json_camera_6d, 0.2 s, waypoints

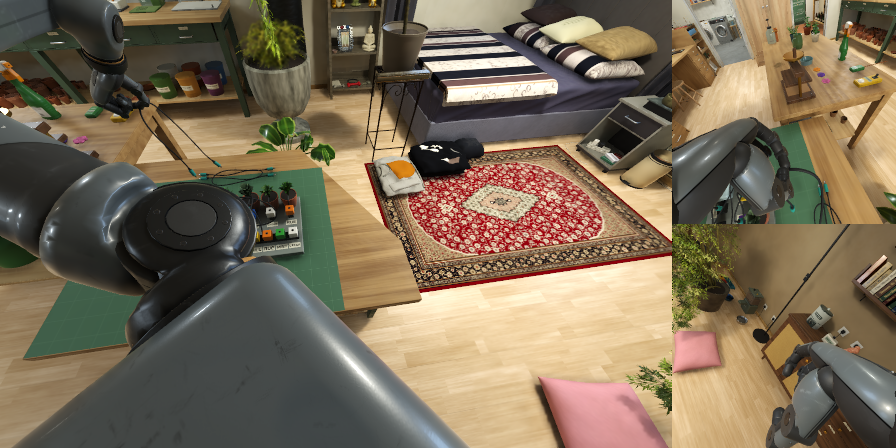R 480 233 233, -1 59 81, 58 66 -47, 28, tips 17 16 108, 27 77 109, 6 44 75, -13 40 67. L -515 -301 589, 9 19 98, 92 -38 -1, 0, tips 18 -38 108, 24 -50 109, 6 -45 64, -14 -43 56. Base. Head 43 54. Camera 623, 0 -58 -81
{"right": {"position": [0.480, 0.233, 0.233], "rotation": [0.816, -0.465, 0.344, 0.579, 0.663, -0.475], "gripper": 0.028, "thumb": [0.017, 0.016, 0.108], "index": [0.027, 0.077, 0.109], "middle": [0.006, 0.044, 0.075], "ring": [-0.013, 0.040, 0.067]}, "left": {"position": [-0.515, -0.301, 0.589], "rotation": [-0.371, -0.904, 0.212, 0.924, -0.382, -0.011], "gripper": 0.000, "thumb": [0.018, -0.038, 0.108], "index": [0.024, -0.050, 0.109], "middle": [0.006, -0.045, 0.064], "ring": [-0.014, -0.043, 0.056]}, "base": [0.000, 0.000, 0.000], "head": [0.752, 0.951]}

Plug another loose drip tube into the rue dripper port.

{"right": {"position": [0.480, 0.234, 0.232], "rotation": [0.825, -0.455, 0.336, 0.565, 0.671, -0.480], "gripper": 0.027, "thumb": [0.017, 0.016, 0.108], "index": [0.026, 0.077, 0.108], "middle": [0.006, 0.044, 0.075], "ring": [-0.013, 0.040, 0.067]}, "left": {"position": [-0.514, -0.301, 0.589], "rotation": [-0.371, -0.904, 0.213, 0.924, -0.382, -0.011], "gripper": 0.000, "thumb": [0.019, -0.050, 0.101], "index": [0.023, -0.038, 0.100], "middle": [0.006, -0.045, 0.064], "ring": [-0.013, -0.042, 0.057]}, "base": [0.000, 0.000, 0.000], "head": [0.751, 0.951]}
